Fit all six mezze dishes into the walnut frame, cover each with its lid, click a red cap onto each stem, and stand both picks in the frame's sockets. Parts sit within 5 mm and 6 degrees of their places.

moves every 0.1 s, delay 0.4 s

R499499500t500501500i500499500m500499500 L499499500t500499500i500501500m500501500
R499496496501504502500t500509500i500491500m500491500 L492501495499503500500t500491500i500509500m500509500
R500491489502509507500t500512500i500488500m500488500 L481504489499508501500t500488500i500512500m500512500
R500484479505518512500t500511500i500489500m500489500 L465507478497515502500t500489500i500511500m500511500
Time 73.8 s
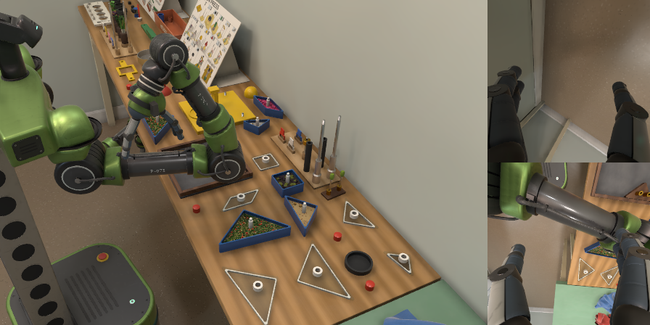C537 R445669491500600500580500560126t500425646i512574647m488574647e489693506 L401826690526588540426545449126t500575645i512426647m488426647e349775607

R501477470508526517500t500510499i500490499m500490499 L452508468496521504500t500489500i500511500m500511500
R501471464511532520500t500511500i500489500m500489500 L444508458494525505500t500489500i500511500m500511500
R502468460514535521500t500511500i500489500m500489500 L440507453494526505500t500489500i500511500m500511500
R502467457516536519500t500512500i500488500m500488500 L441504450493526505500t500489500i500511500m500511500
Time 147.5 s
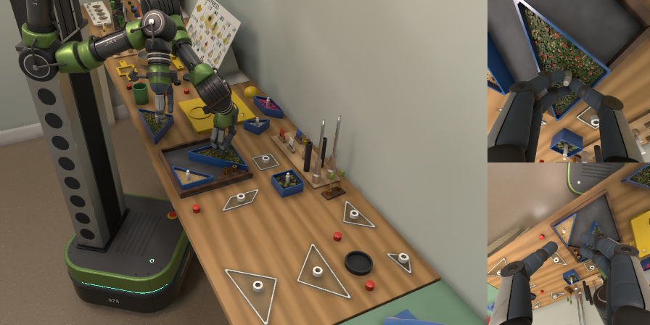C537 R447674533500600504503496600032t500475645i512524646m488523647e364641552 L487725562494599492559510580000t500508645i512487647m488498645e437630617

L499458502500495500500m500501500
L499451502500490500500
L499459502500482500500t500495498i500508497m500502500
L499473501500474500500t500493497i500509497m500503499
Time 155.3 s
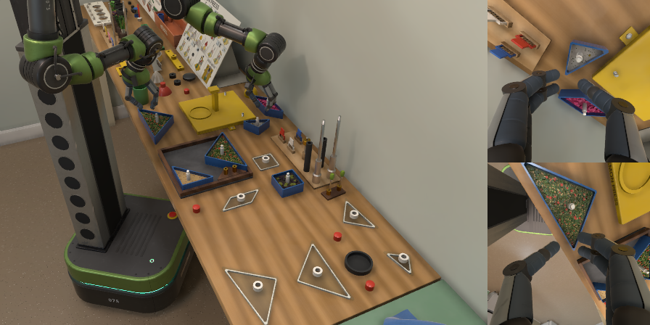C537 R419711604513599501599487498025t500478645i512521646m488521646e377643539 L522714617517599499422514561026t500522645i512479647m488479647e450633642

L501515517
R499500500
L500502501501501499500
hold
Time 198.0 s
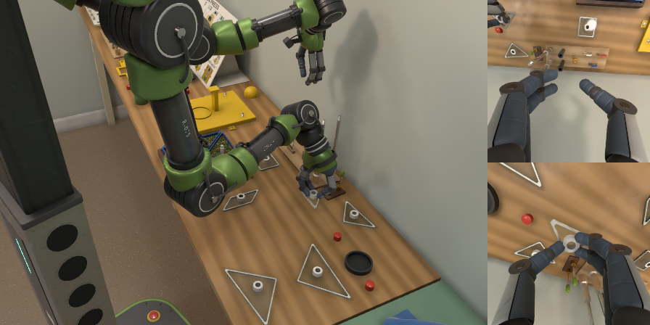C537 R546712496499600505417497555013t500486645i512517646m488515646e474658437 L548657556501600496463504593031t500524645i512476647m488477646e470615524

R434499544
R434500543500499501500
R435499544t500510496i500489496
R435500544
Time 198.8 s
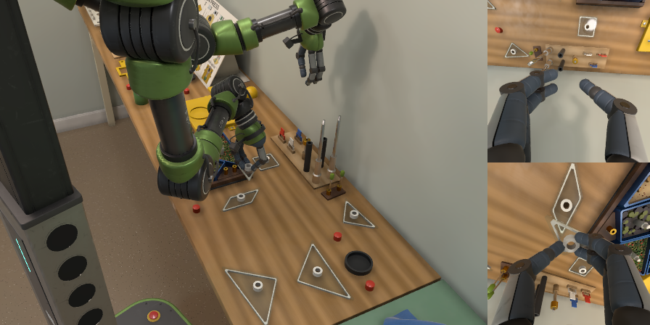C537 R502712526499600505416497554013t500486645i512517646m488515646e470656449 L548657556501600496463504593031t500524645i512476647m488477646e470615524

R441502540501503501500
R452507530500503500500
R465510519499503500500
R480509509
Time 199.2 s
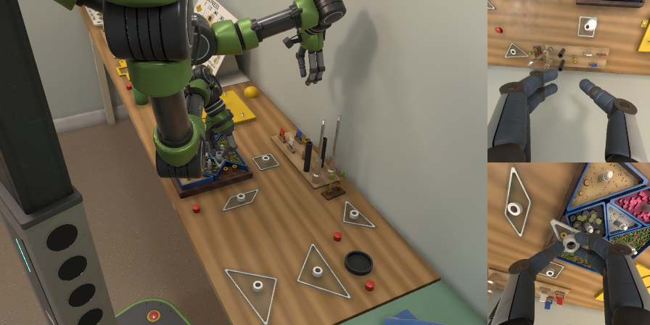C537 R482712539499600505417496555013t500486645i512517646m488515646e466653460 L548657556501600496463504593031t500524645i512476647m488477646e470615524

R491504503500502501500
Rt500508498i500490497m500494498
Rt500506498i500492497m500495498
hold
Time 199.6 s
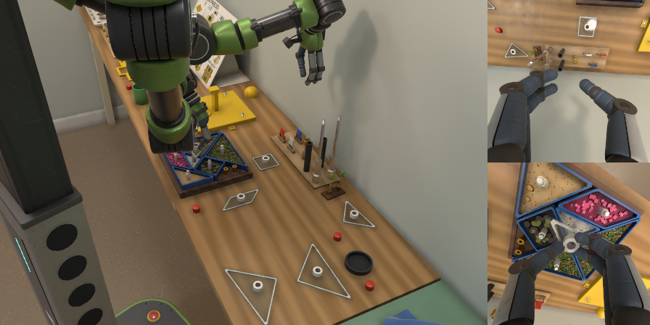C537 R465714551500600505419497558013t500486645i512517646m488515646e460646473 L548657556501600496463504593031t500524645i512476647m488477646e470615524

R500499499500499500500
R501500500497497500500
R503502500495495499500
R503503500495495499500
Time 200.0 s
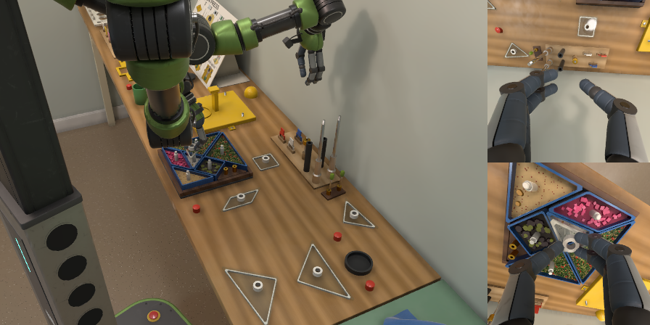C537 R463716552499600505420496560014t500485645i512516646m488515646e459645475 L548657556501600496463504593031t500524645i512476647m488477646e470615524

R501504499
R500505498
R499507499
R499511499
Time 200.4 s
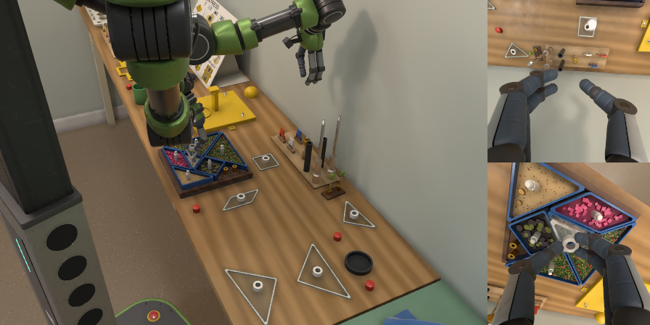C537 R464716552499600501418499557014t500485645i512516646m488515646e459644477 L548657556501600496463504593031t500524645i512476647m488477646e470615524

R499514499
R499513499
R499510499
R499506500
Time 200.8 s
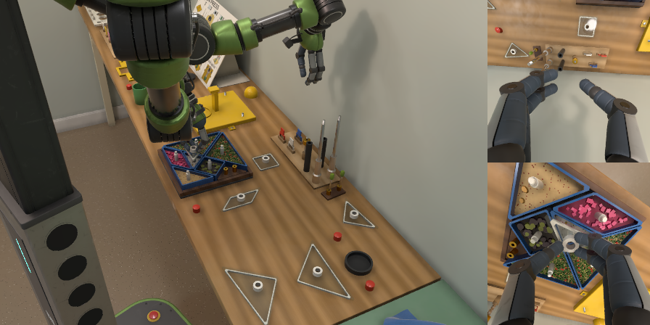C537 R464718552500600499417500555014t500485645i512516646m488515646e459643478 L548657556501600496463504593031t500524645i512476647m488477646e470615524

R499503500
R499502500501500501500
R499502499502500502500
R500503498502500502500
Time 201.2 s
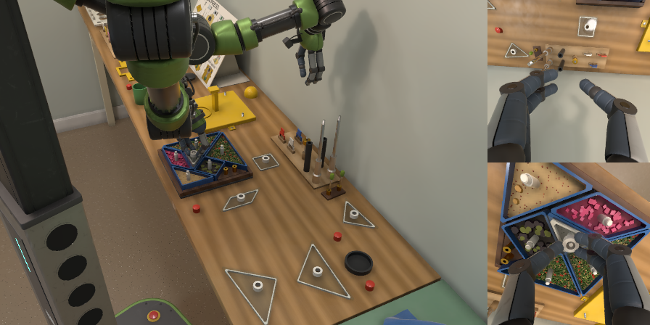C537 R464723552500600499417500555014t500485645i512516646m488515646e459642479 L548657556501600496463504593031t500524645i512476647m488477646e470615524

R501503498502500502500
R501502498
Rm500496499
R500500499
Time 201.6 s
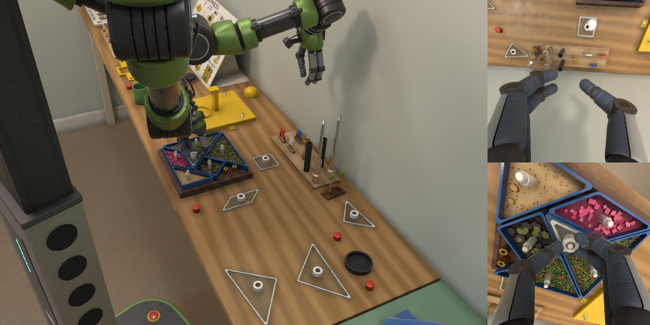C537 R463724552499600500417499555014t500485645i512516646m488515646e459642479 L548657556501600496463504593031t500524645i512476647m488477646e470615524

hold
hold
Rt500503499i500496499m500498499 Lt500505501i500496500m500495501
R499500499500501500500t500499500i500499500m500499500
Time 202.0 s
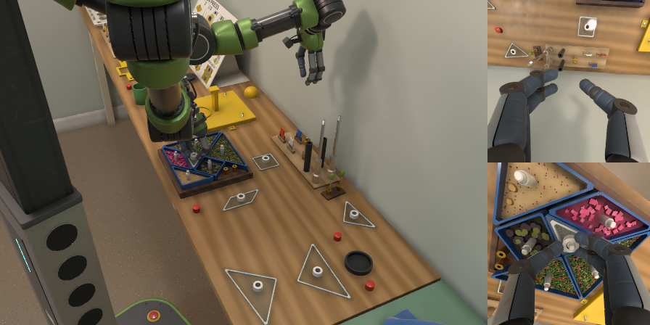C537 R464725552497600502417496555014t500485645i512516646m488515646e460643478 L548657556501600496463504593031t500524645i512476647m488477646e470615524

Rt500498500i500501500m500501500 Lm500496500
R500498499t500497500i500503500m500503500
R501487499t500496500i500504500m500504500
R504474497501499500500t500491500i500508500m500509500
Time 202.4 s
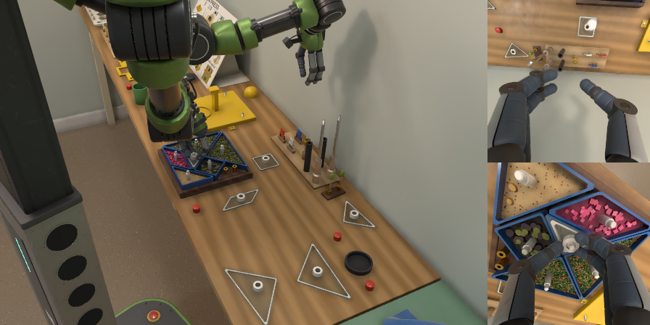C537 R464725552497600502417496555015t500484645i512517646m488516646e460643478 L548657556501600496463504593037t500528646i512474647m488474647e470615524

R514467492t500489500i500510500m500510500
R528470484i500507500
R546481477
R559491471
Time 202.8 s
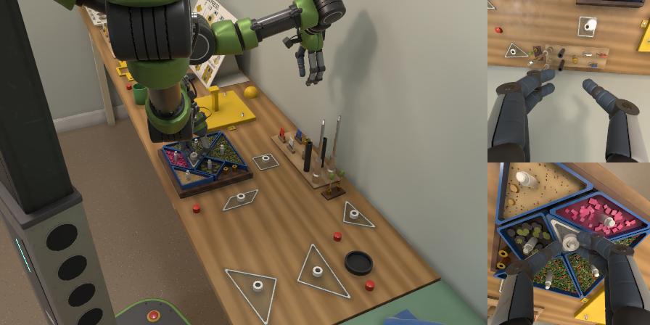C537 R464722552497600502417496556021t500481645i512520646m488518646e460643478 L548657556501600496463504593040t500529646i512472647m488472646e470615524

R567498467499501500500
R569500465
R570500465
R569500465
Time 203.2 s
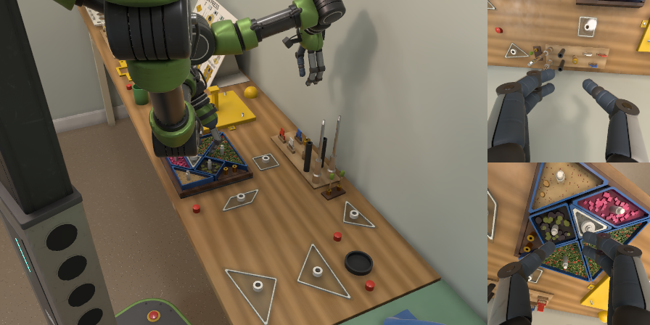C537 R478713545496600503417495555040t500471645i512528647m488527646e465650467 L548657556501600496463504593040t500529646i512472647m488472646e470615524

R569500466
R569501466
R569500466
R569501465500501498500
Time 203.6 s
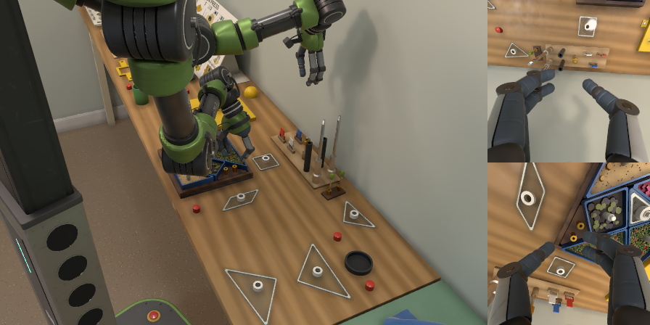C537 R499713535496600502417495556040t500471645i512528647m488528646e471653459 L548657556501600496463504593040t500529646i512472647m488472646e470615524

R569500466
R569500466 L497501500
R569500467 L492512500501502500500
R569500467 L486525502501505500500
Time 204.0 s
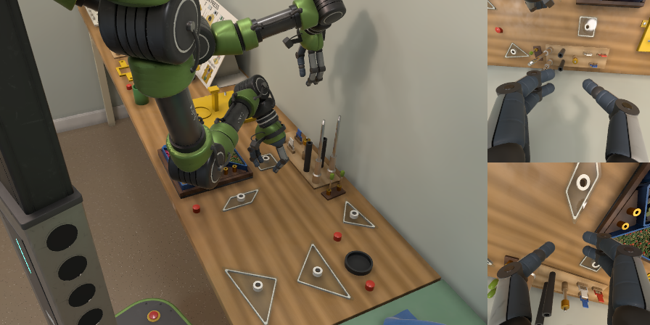C537 R526714522496600502417495556040t500471645i512528647m488528646e477655452 L548657556501600496463504593040t500529646i512472647m488472646e470615524

R569500467 L478543503500509500500
R568500466 L472556505500512500500
R567501467 L467566505500514500500
R562505470 L465569505500515500500
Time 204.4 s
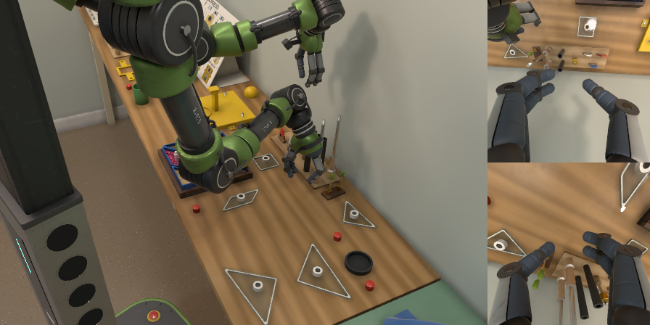C537 R550714510496600502418495556040t500471645i512528647m488528646e484654450 L546661556501600497465503593040t500529646i512472647m488472646e468618524

R548519477 L465569505500515500500
R532533485500501499500 L465569506500515499500
R516538492 L466570505500514499500
R506534498 L467571505500514499500
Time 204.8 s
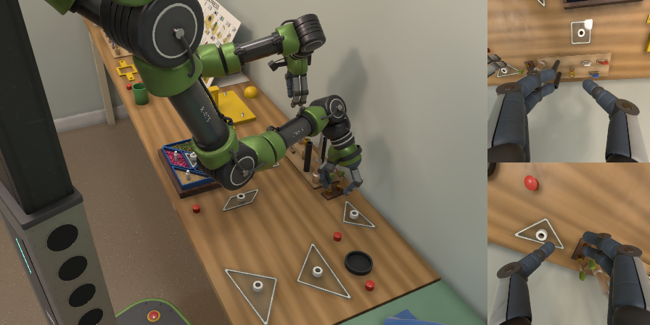C537 R574715499496600502418496556040t500471645i512528647m488528646e495651451 L537682558500600497480503598040t500529646i512472647m488472646e456633523

R500521500 L474570504500511499500
L481568503500508500500
L490557501
L495542500
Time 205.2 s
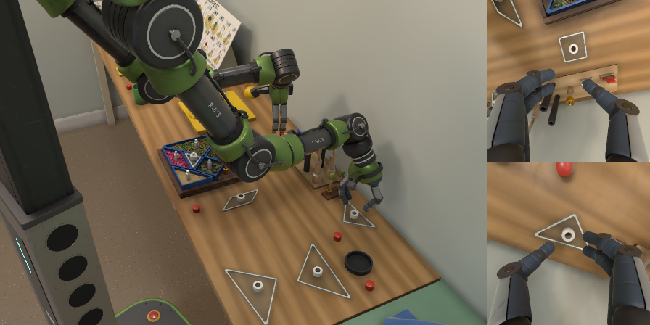C537 R582726494496600502418496557040t500471645i512528647m488528646e502648453 L527703559500600496495504600040t500529646i512472647m488472646e445641522

L498523499
L498510499
hold
hold
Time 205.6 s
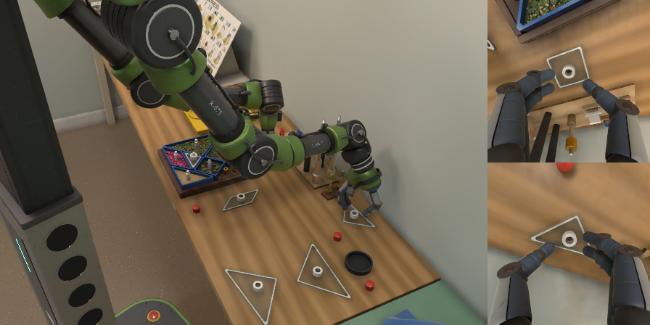C537 R582729495497600502418496557040t500471645i512528647m488528646e503647454 L521726560499600496504504600040t500529646i512472647m488472646e440644522

hold
L499503501500500499500t500495500i500505500m500504500
L499508501501500499500t500494500m500505500
L499510501t500494500i500506500
